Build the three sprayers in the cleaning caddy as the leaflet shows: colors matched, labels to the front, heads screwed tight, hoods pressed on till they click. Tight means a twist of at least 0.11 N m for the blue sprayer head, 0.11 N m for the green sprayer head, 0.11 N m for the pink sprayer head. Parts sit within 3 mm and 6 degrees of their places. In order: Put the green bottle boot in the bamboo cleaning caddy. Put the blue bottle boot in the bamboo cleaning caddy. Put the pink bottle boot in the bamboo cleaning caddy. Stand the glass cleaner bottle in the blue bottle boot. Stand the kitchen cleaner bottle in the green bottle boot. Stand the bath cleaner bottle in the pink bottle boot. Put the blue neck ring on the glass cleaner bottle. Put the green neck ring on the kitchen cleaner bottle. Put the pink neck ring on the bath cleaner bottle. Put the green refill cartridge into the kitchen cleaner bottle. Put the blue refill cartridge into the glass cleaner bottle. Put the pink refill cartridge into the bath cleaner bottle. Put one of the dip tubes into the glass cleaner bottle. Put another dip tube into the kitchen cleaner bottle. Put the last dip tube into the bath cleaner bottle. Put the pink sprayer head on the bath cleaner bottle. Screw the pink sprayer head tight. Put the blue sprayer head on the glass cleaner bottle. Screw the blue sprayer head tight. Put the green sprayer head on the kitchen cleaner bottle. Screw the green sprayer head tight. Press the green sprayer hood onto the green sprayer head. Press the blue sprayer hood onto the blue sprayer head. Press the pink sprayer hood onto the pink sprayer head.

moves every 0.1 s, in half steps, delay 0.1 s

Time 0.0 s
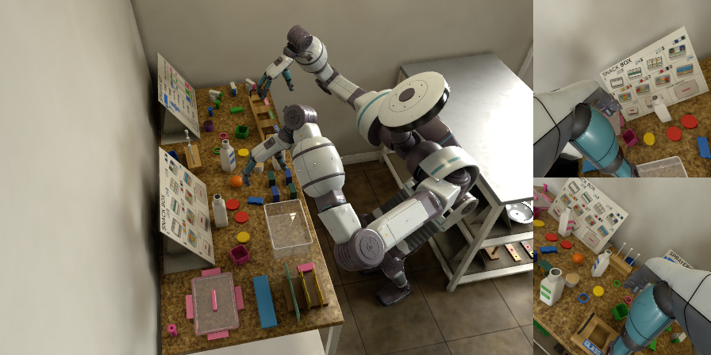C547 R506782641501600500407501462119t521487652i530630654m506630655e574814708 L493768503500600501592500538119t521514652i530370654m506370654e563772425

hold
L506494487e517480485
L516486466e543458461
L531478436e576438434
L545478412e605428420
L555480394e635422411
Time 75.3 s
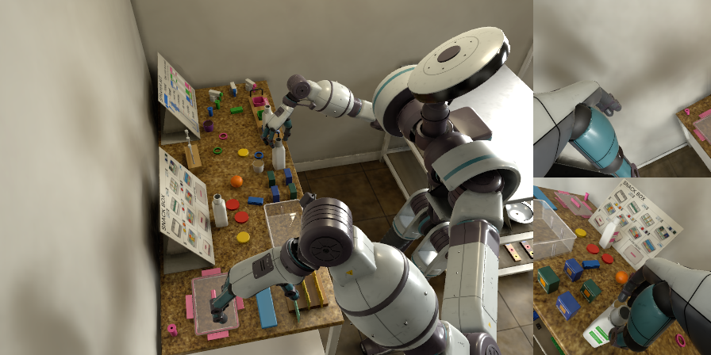C547 R507812593501600500415501447047t522524653i529591655m505592654e626805620 L492693344500600500598500521119t521514652i530370654m506370654e593719323

Rt499504500i500495500m500495500
Rt499504500i500495500m500495500
Ri500495500m500495500
Rt500504500i500495500m500495500
Rt500504500i500495500m500495500
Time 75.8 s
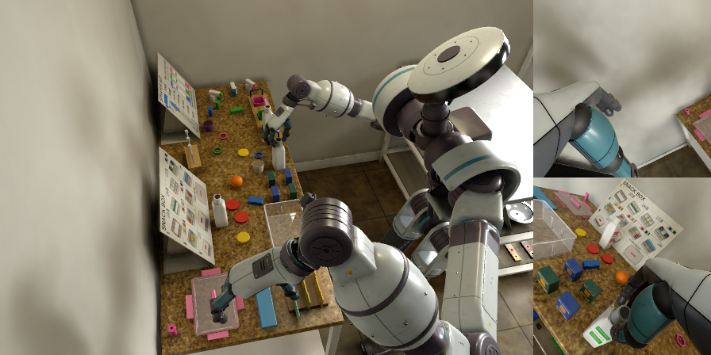C547 R507812592501600500415501447033t521530653i529583655m506584654e626805620 L492693344500600500598500521119t521514652i530370654m506370654e593719323

Rt500504500i500495500m500495500
Rt500505500i500495500m500495500
Rt500505500i500495500m500495500
Rt500499500i500499500m500495500
Rt500499500m500495500
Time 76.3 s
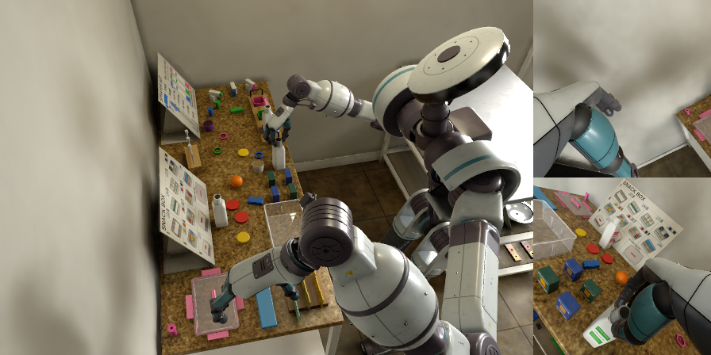C547 R507811592501600500415501447022t521534654i529578655m506576654e626805620 L492693344500600500598500521119t521514652i530370654m506370654e593719323

R500498500m500495500
R505490505t501509498i500494498m500500499
R514474513t501515497i500491498m500499499
R533466532t501514497i500492498
R555466556t501513497i500491498m501497499
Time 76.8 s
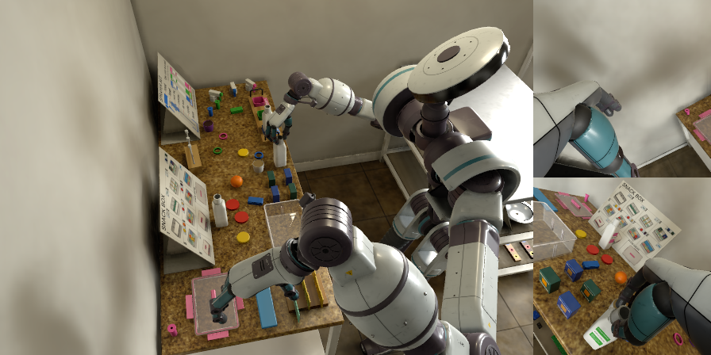C547 R509808594501600500415501447020t521535653i530577655m505575655e627805621 L492693344500600500598500521119t521514652i530370654m506370654e593719323

R574472578t501513497i500490497m501496498
R582476593t501515497i500489497m501495498e568492491
R580482605500502498500t501516495i499488496e563492490
R570486613t502517495
R555486619
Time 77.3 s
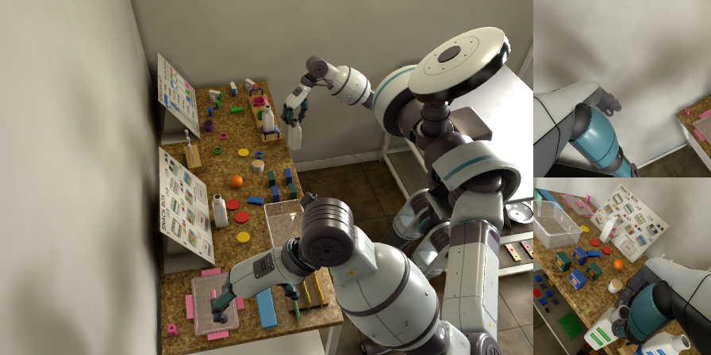C547 R529801616500600499415500448019t521536653i530576655m506575655e642802619 L492693344500600501598500521119t521514652i530370654m506370654e593719323

R535486626500502498500
R508488629
R478488628
R447488619
R419490606502502498500
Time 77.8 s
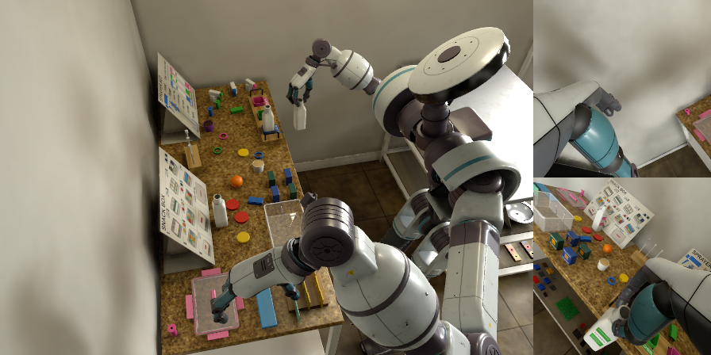C547 R533798648500600498414499448019t521536653i530576655m506575655e644796625 L492692344500600500598500521119t521514652i530370654m506370654e593719323

R401492591
R392492575
R390494560
R396496549504502501500
R408500539
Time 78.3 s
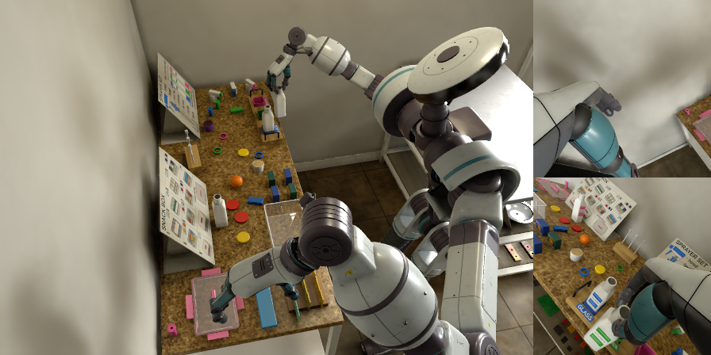C547 R508796668502600498414500449019t521536653i530576655m506575655e621783640 L492693344500600500598500521119t521514652i530370654m506370654e593719323

R422502529
R437504522
R453506514
R470506509502502502500
R485504504
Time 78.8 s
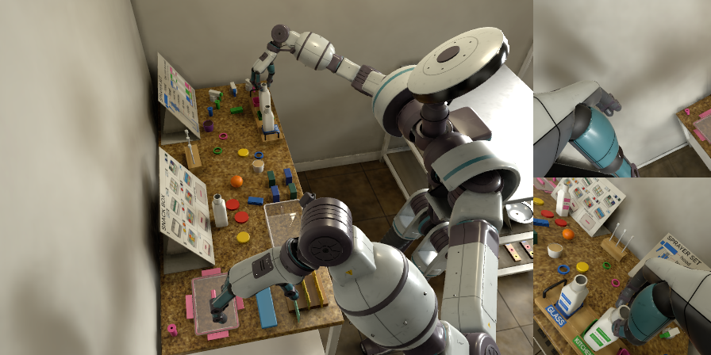C547 R491798675502600499414501449019t521536653i530576655m506575655e606774645 L492693344500600500598500521119t521514652i530370654m506370654e593719323

hold
R500500500
hold
R500500500500500502500
R500500500496500501500
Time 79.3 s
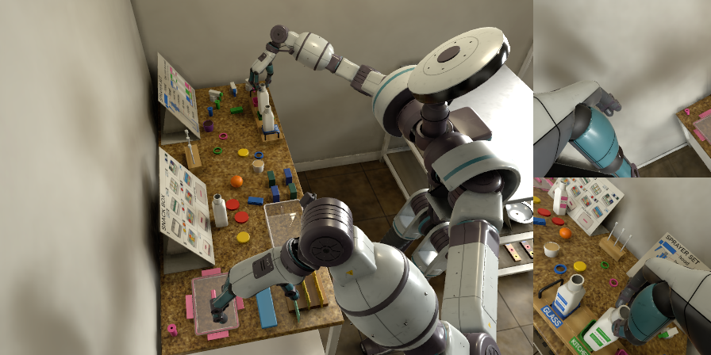C547 R490798675501600499413500450019t521536653i530576655m506575655e605773645 L492693344500600500598500521119t521514652i530370654m506370654e593719323

R500502500494498501500
R500502500493498503500
R500504500
R500504500
R500504500498500500500
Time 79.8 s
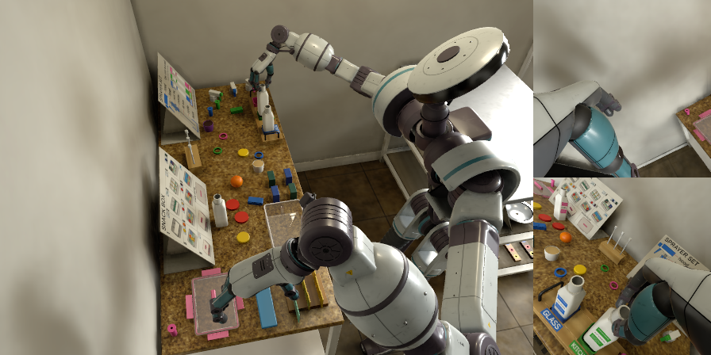C547 R490799675499600495414497449019t521536653i530576655m506575655e605775645 L492693344500600500598500521119t521514652i530370654m506370654e593719323

R500504500
R500506500
R500506500
R500506500
R500506500
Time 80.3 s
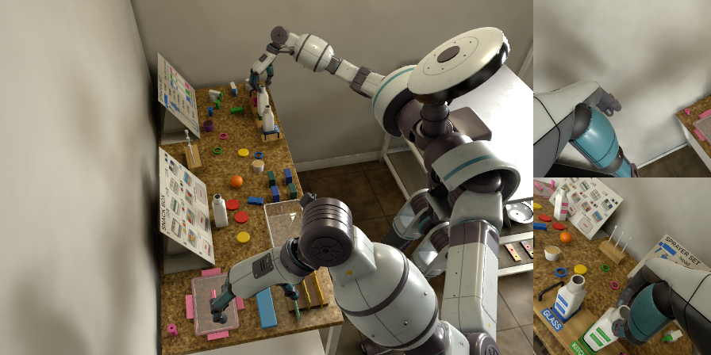C547 R490800675499600494414496449019t521536653i530576655m506575655e605775644 L492693344500600500598500521119t521514652i530370654m506370654e593719323

R500508500
R500508500
R500510500
R500510500i500488496m500494497
R500510500
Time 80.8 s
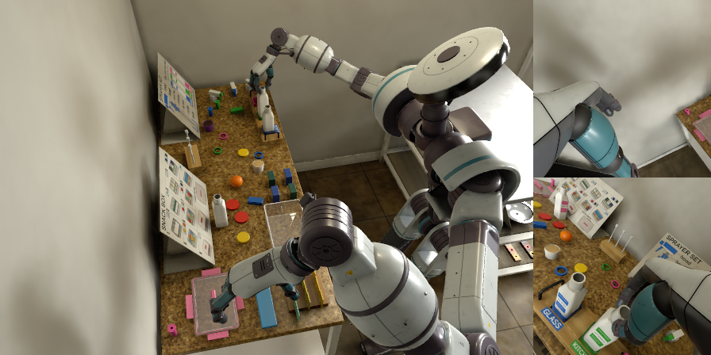C547 R490802675499600494414496449019t521536653i530576655m506575655e605776644 L492693344500600500598500521119t521514652i530370654m506370654e593719323

R500510500
R500510500
R500510500
R500510500
R500510500
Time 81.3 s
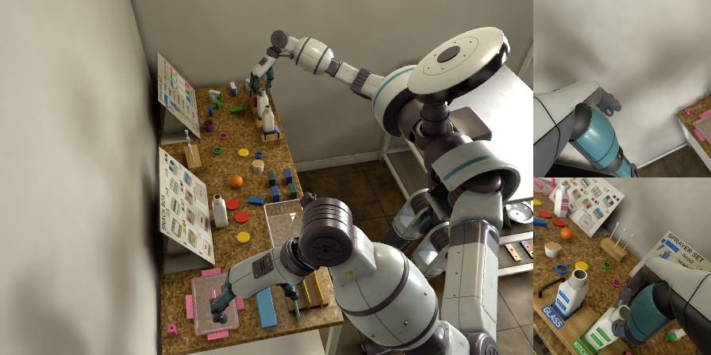C547 R490805675499600494414496449019t521536653i530576655m506574654e605777644 L492693344500600500598500521119t521514652i530370654m506370654e593719323

R500510500
R500508500
R500510500
R500510500
R500510500
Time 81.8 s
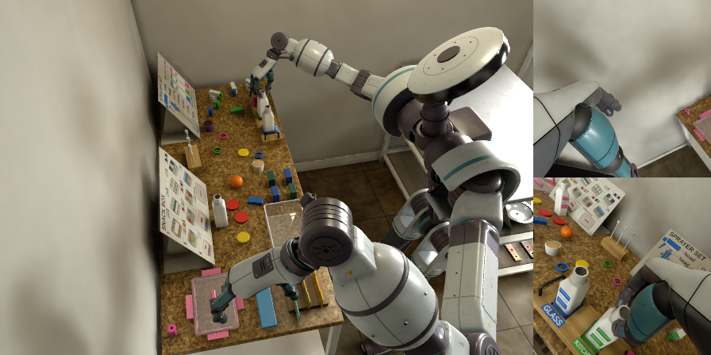C547 R490808675499600494414496449019t521536653i530576655m506574654e605778643 L492693344500600500598500521119t521514652i530370654m506370654e593719323

R500506500
R500504500
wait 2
Rt501508498i500494498m500498499
Rt500501500i500499500m500499500
Rt500499500i500501500m500501500
hold
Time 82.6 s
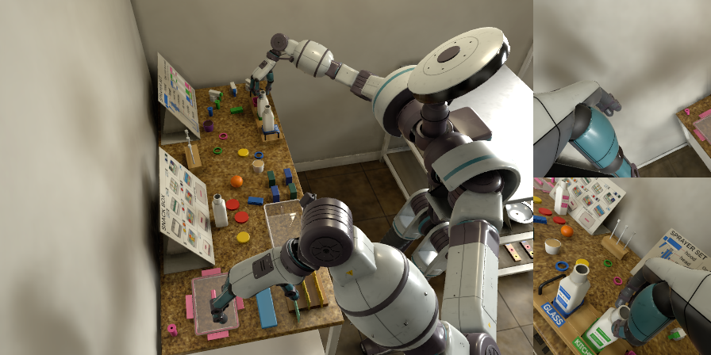C547 R490809675499600494414496449022t521534653i530577655m506575654e605778643 L492693344500600500598500521119t521514652i530370654m506370654e593719323

Rt500499500i500501500m500501500
Ri500501500m500501500
Rt500496500i500505500m500506500
Rt500492500i500511500m500513500
Rt500490500i500512500m500513500
Rt500491500i500511500m500512500
Rt500495500m500506500
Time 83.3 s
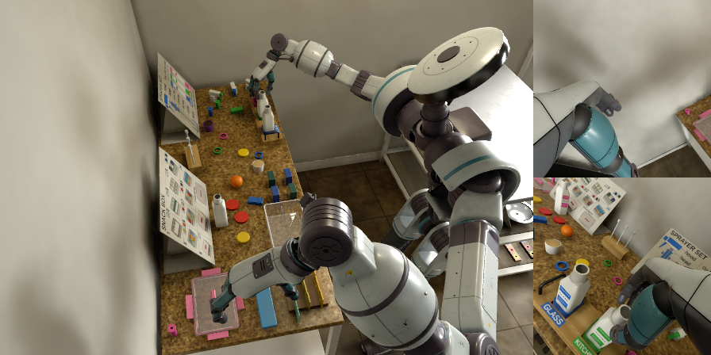C547 R490809675499600494414496449043t521525653i530589655m506589654e605778643 L492693344500600500598500521119t521514652i530370654m506370654e593719323

Rt500499500
hold
hold
R499484496
R498456489
R490442462
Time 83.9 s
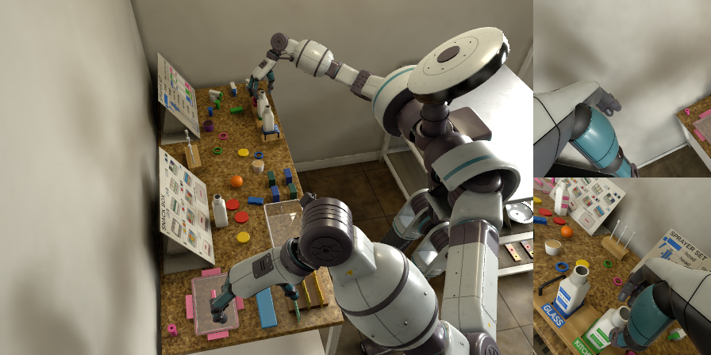C547 R490807675499600494414496449050t521523653i530593655m506593654e605778643 L492693344500600500598500521119t521514652i530370654m506370654e593719323

R482452418502500500500
R473472384
R468484369
R466494364500498500500
R467500362
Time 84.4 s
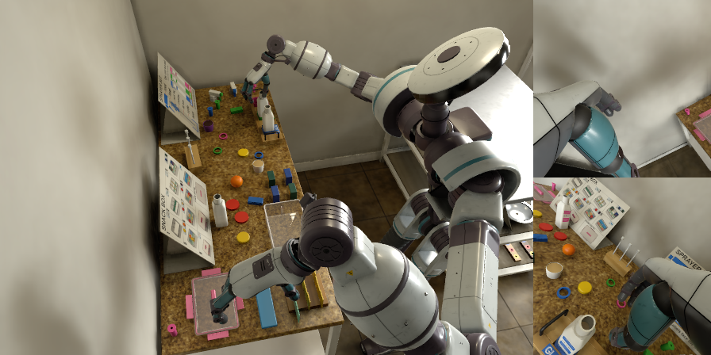C547 R483797650499600496414497449050t521523653i530593655m506593654e605779642 L492693344500600500598500521119t521514652i530370654m506370654e593719323

R467500362e484502497
R466500364498500500500e478498498
R466500364500500500500e470498497
R467502362
R467502362
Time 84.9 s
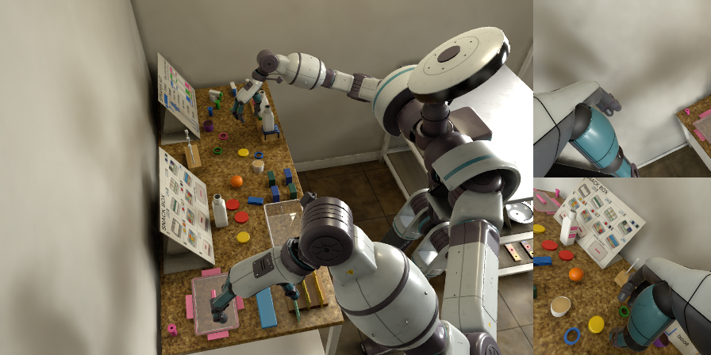C547 R474797615501600498414499449050t521523653i530594655m506593654e600780641 L492692344500600500598500521119t521514652i530370654m506370654e593719323

R466502364
R466502364500498502500
R466502364
R464500364e422508472
R465500362e416522457
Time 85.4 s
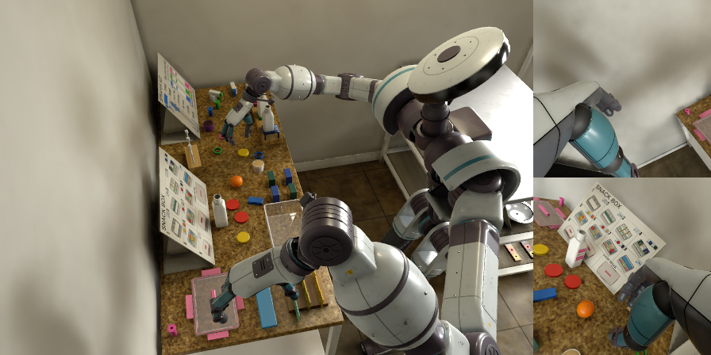C547 R465798580501600499415500448050t521523653i530593655m506593654e586777640 L492692344500600500598500521119t521514652i530370654m506370654e593719323

R465502362500500500500e412534444
R465500362e410538432
R467502362500498502500e412542420
R466500364500498502500e415542413
R467502371
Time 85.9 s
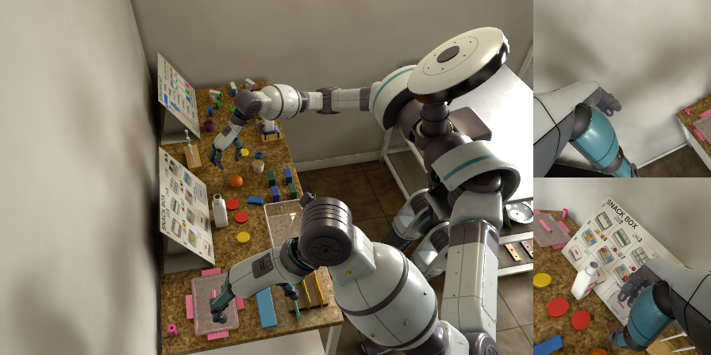C547 R455798545501600499415501447050t521523653i530593655m506593654e562785625 L492693344500600500598500521119t521514652i530370654m506370654e593719323

R470504379
R475504396
R480506413
R485510435502498502500
R488514451
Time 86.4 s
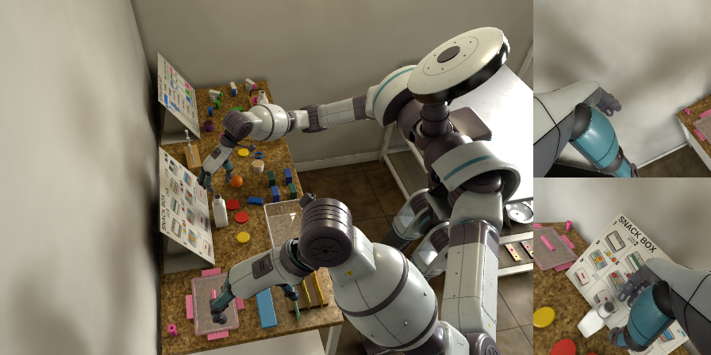C547 R448800517502600500415501447050t521523653i530594655m506593654e545792605 L492693344500600500598500521119t521514652i530370654m506370654e593719323

R493510470
R498506487
hold
hold
hold
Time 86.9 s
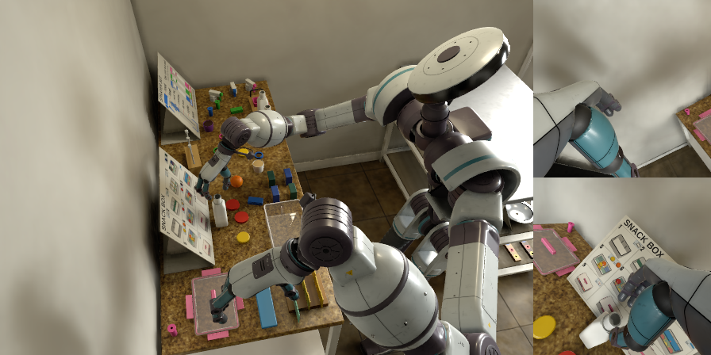C547 R447801512501600500416501446050t521523653i530593655m506593654e541794599 L492693344500600500598500521119t521514652i530370654m506370654e593719323

R500518500
R498534500498502500500
R500542502
R500536502
R500530500
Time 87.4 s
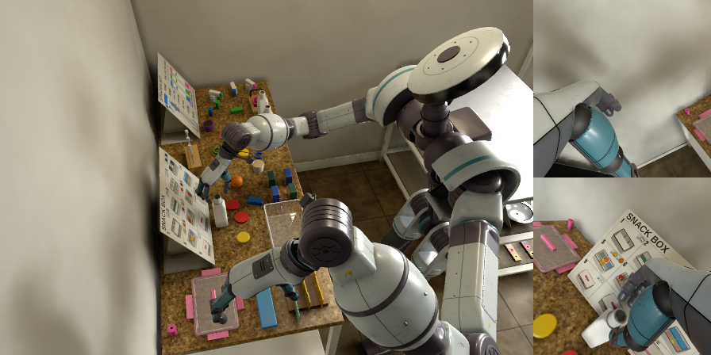C547 R447808512501600499415501447050t521523653i530593655m506593654e544796599 L492693344500600500598500521119t521514652i530370654m506370654e593719323

R500524500
R500512500
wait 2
R500500500
Rt500503500i499497500m500498500
Rt500506500i499494500m500495500
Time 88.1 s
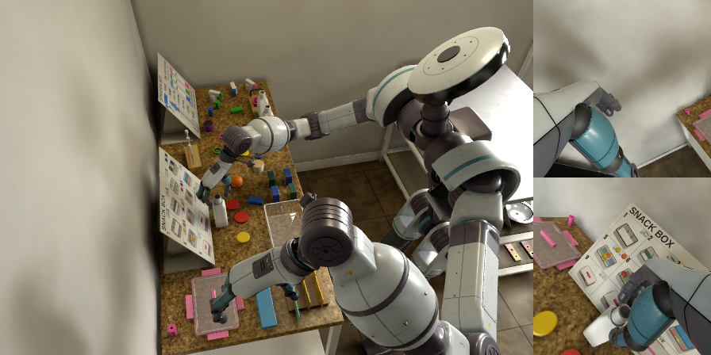C547 R447812512501600499415500447050t521523653i530593655m506593654e546797600 L492693344500600500598500521119t521514652i530370654m506370654e593719323

Rt500506500i500494500
Rt500505500i500493500m500495500
Rt500504500i500493500m500495500
Rt500504500i500493500m500495500
Rt500504500i500493500m500495500
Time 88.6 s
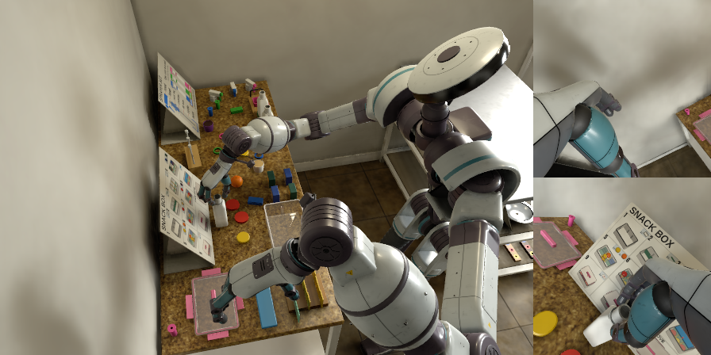C547 R447812512501600499415500447033t521530653i530583655m506585654e546797599 L492693344500600500598500521119t521514652i530370654m506370654e593719323

Rt500505500i500493500m500495500
Rt500505500i500493500m500495500
Rt500500499i500498499m500495500
Rm500495500
R500500500m500495500
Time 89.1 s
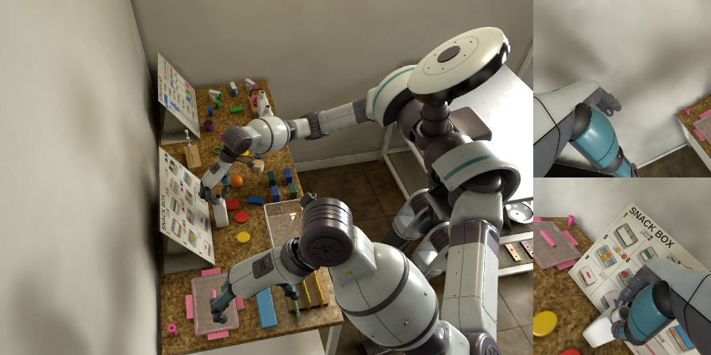C547 R447812512501600499415500447024t521533653i530577655m506578654e546797599 L492693344500600500598500521119t521514652i530370654m506370654e593719323

R500494500t501501500m500495500
R499474506t501500500m500495500
R497452516500502500500m500499500
R492438547500510500500t500507499i500496499m500499499
R488436581500518498500t500514497i500493498m500498498
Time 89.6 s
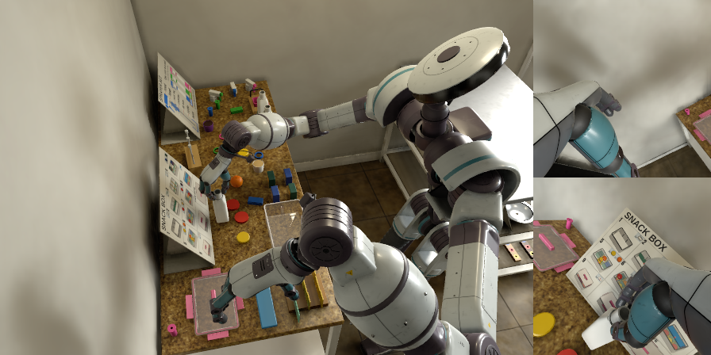C547 R446805514501600499414500448023t522532653i530577654m506573655e544795600 L492693344500600500598500521119t521514652i530370654m506370654e593719323

R485444611500524498500t501518496i500490497m501495498
R485452625500526500500t501511498i500494498m501496498
R487464634500528500500i499493498
R489470634500528500500t501509498m500496498
R494474633502530498500
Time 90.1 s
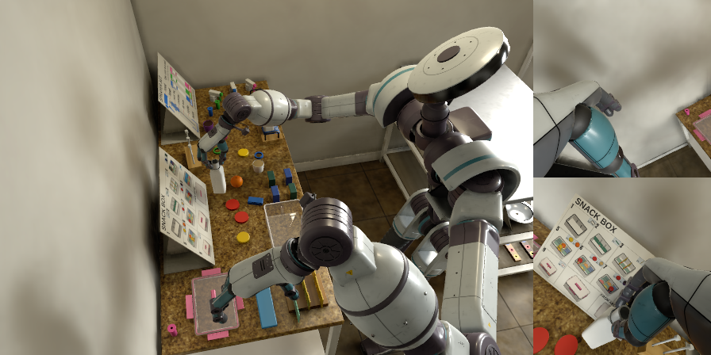C547 R443793545501600499405500469020t521534653i530576654m506573654e549787614 L492693344500600500598500521119t521514652i530370654m506370654e593719323

R496476633502530498500i500494498
R499476636502530500500t501511497i500493498e544472552
R503476636500530500500t501510498i500494498
R507476637502530500500t501512497i500493498
R509476635502530500500t501513496i500492497m500496498
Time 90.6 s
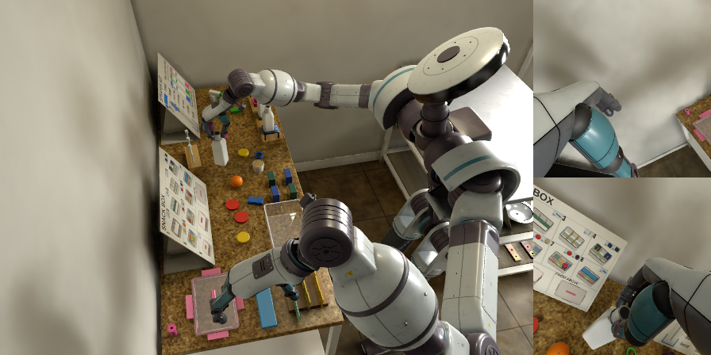C547 R444787580501600498400501495020t521534653i530576654m506573654e561779628 L492693344500600501598500521119t521514652i530370654m506370654e593719323

R514476634502530500500t501515496i500491497m500495498
R516476633502530498500
R520476633502532498500i499491497
R522476634502532500500e538486525
R526476632502530500500e537492519
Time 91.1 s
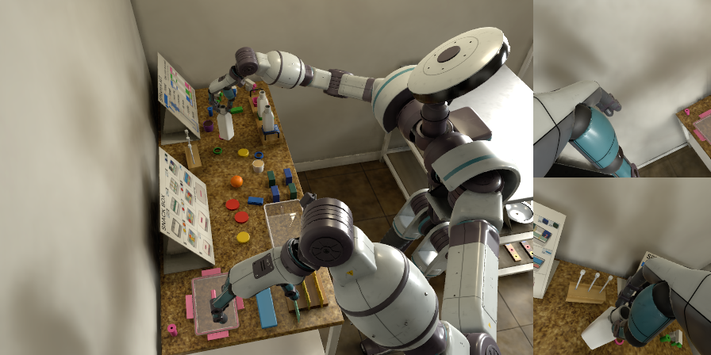C547 R448780615501600498403501522019t521535653i530576654m505573654e573772639 L492693344500600501598500521119t521514652i530370654m506370654e593719323

R530476631502530498500
R534474632502530498500
R539478630502530498500
R541478629502530498500
R543476627502530500500
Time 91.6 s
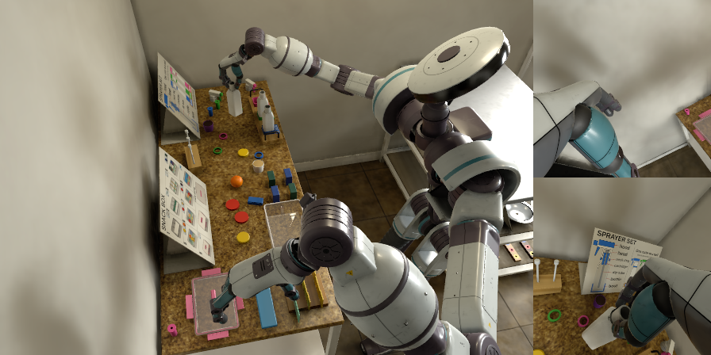C547 R458774649501600498412502548019t521535653i530576654m505573654e582770643 L492693344500600500598500521119t521514652i530370654m506370654e593719323

R548478626502530500500
R550482626502530498500
R554490627502530498500
R556504623502530498500
R556532615502528498500
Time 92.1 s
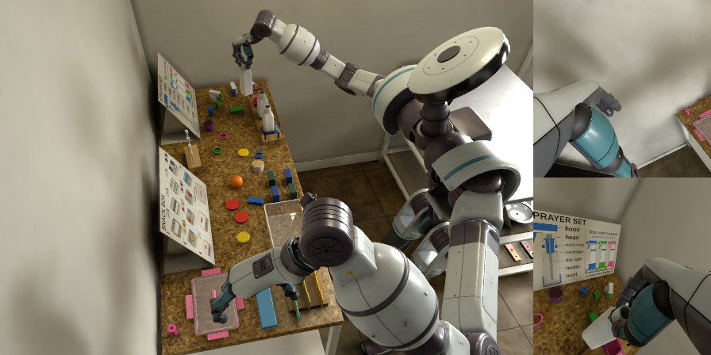C547 R471770682500600498428502569019t521535653i530576654m505573654e587770644 L492693344500600500598500521119t521514652i530370654m506370654e593719323

R552558602502524498500
R542582578502518498500e532534489
R528590551504514499500e531536487
R516588527
R508576514502504498500
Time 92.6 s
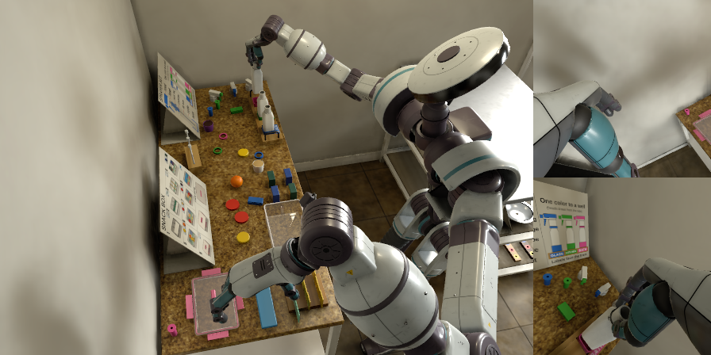C547 R483787702501600498441502581019t521535653i530576654m505573654e594776642 L492693344500600500598500521119t521514652i530370654m506370654e593719323

R503562505t501512497i500492498m501496498
R502544502t500509498i500494498m501497499
R500524500
R500508500
hold
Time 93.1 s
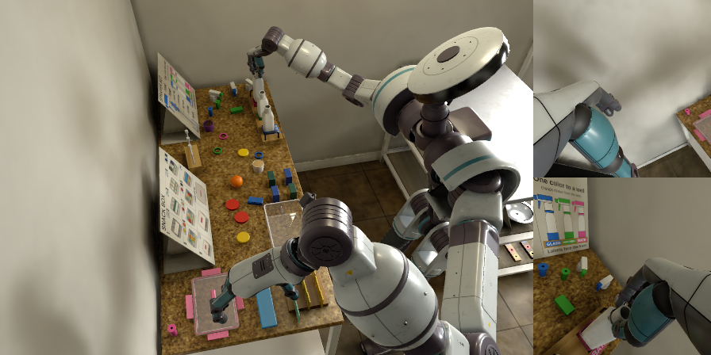C547 R484798704501600499442502581020t521535653i530576654m506574654e596782639 L492693344500600500598500521119t521514652i530370654m506370654e593719323

hold
hold
R498500500502502500500
R498502498504506501500
R496502497506508501500
R496502497506506499500
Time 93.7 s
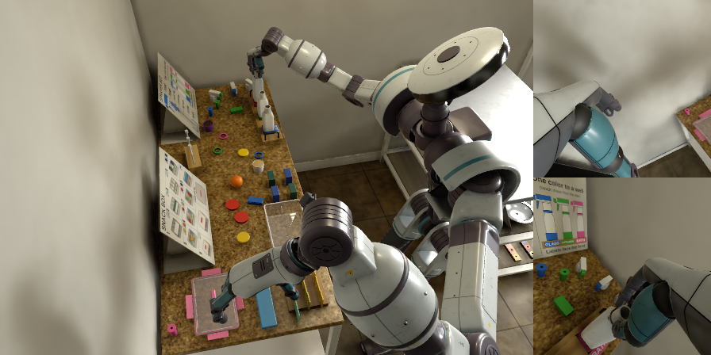C547 R483799703501600500443500582020t521535653i530576654m506574654e596783639 L492693344500600500598500521119t521514652i530370654m506370654e593719323

R498504500504504499500
R500506500
R502506500
R500506500
R500506500t502510498
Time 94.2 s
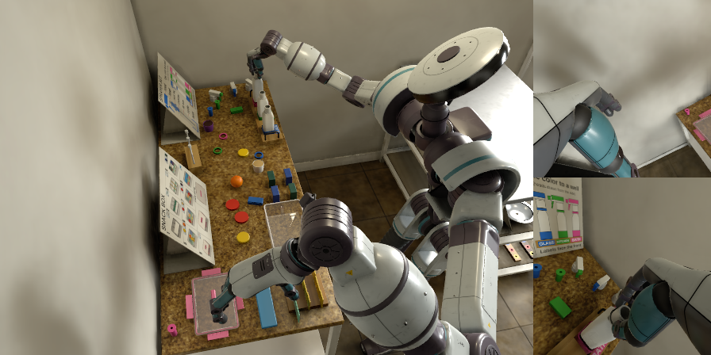C547 R483800703502600503446498584020t521535653i530576654m506574654e596783639 L492693344500600500598500521119t521514652i530370654m506370654e593719323

R500506500
R500506500
R500506500
R500508500
R500508500
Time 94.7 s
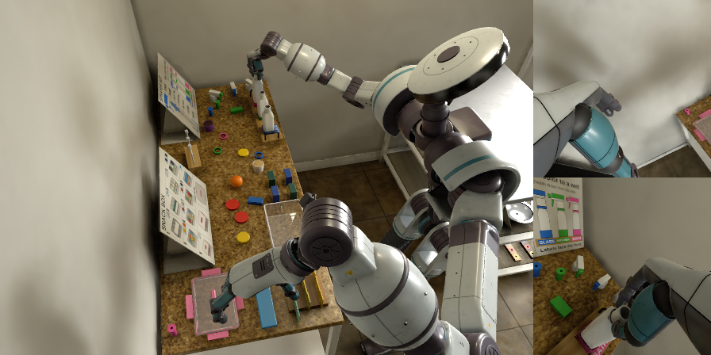C547 R483801703502600503446498584020t521535653i530576654m506574654e597784638 L492693344500600500598500521119t521514652i530370654m506370654e593719323

R500510500
R500510500
R500510500
R500510500
R500510500
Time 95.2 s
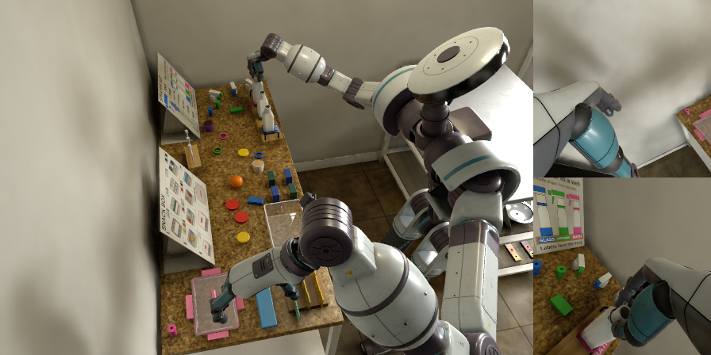C547 R483804703502600503446498584020t521535653i530576654m506574654e597785638 L492693344500600500598500521119t521514652i530370654m506370654e593719323

R500510500
R500510500
R500510498
R500510498
R500510500
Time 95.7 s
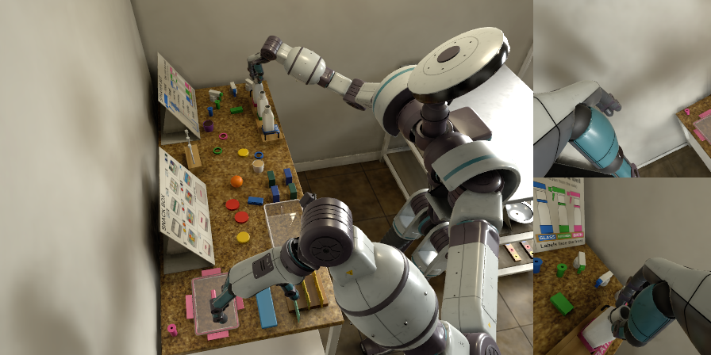C547 R483807703502600503446498584020t521535653i530576654m506574654e597786637 L492693344500600500598500521119t521514652i530370654m506370654e593719323

R500510500
R500510500
R500508500
R500506500
hold
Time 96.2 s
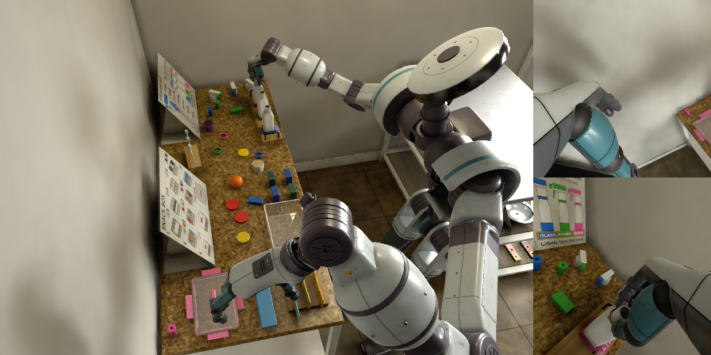C547 R483809703502600503446498584020t521535653i530576654m506574654e598787636 L492693344500600500598500521119t521514652i530370654m506370654e593719323

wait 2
Rt500505499i500497499m500498499
Rt500499500i500499500m500499500
Ri500501500m500501500
hold
Rt500499500i500501500m500502500
Ri500501500m500502500
Rt500495500i500506500m500506500
Rt500493500i500509500m500511500
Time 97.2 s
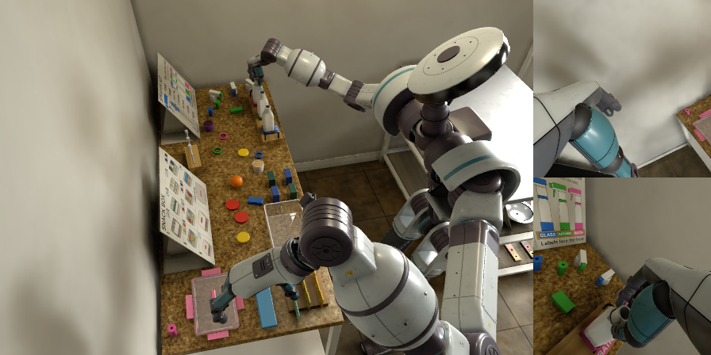C547 R483809703502600503446498584024t521532653i530578654m506576655e598787636 L492693344500600500598500521119t521514652i530370654m506370654e593719323

Rt500495500m500511500
Rt500498500i499505500m500507500
Rt500501500
hold
R500490500
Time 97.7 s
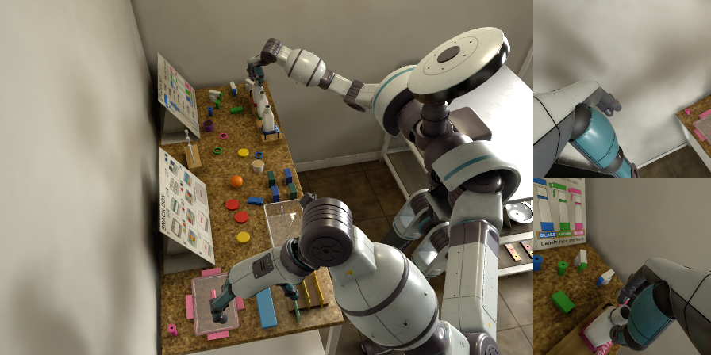C547 R483809703502600503446498584040t521527653i530587654m506588655e598787636 L492693344500600500598500521119t521514652i530370654m506370654e593719323

R500470500t500501500
R500450500e497478516
R500442500
R500442500
R500448500
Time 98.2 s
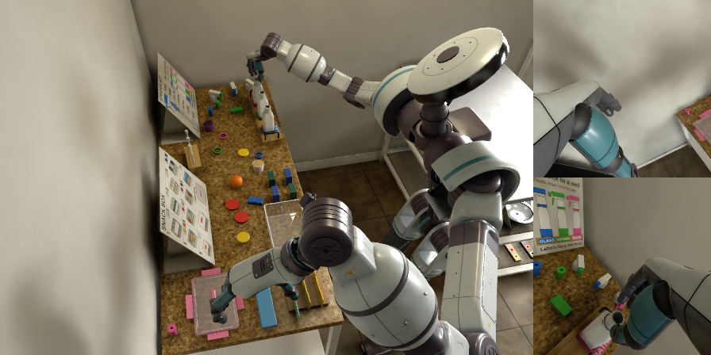C547 R483801703501600503446498584039t521528653i530587654m506588655e597783639 L492693344500600500598500521119t521514652i530370654m506370654e592719323

R500464500
R500484500
hold
hold
R500500500
Rt500496501i500506502m500495497
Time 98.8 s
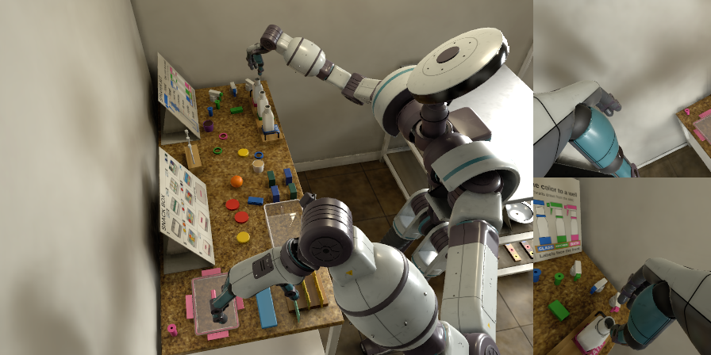C547 R483793703502600503446498584039t521528653i530587654m506588655e595781640 L492693344500600500598500521119t521514652i530370654m506370654e592719323

Rt500483502i497520503m501479484
Rt500472502i494531501m502468461
Rt501469499i493530497m502476454
Rt500474496i495522495m502489463
Rm501498477
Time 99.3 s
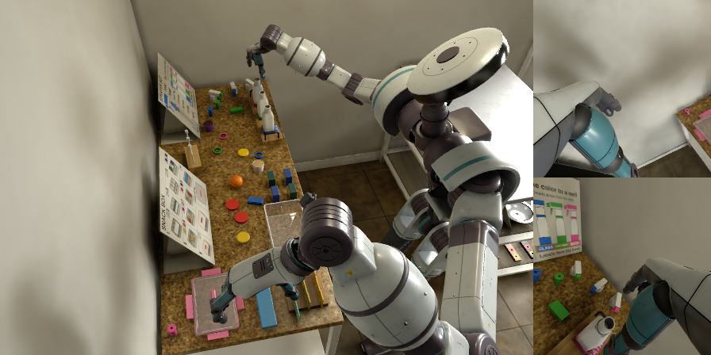C547 R483793703502600503446498584070t522498655i523621655m508556610e595781640 L492693344500600500598500521119t521514652i530370654m506370654e592719323

Rt500492498
Rm500499494
Ri500501500
hold
R501498496t500507501i500490502m500500499
R500492474t500511501i500486502
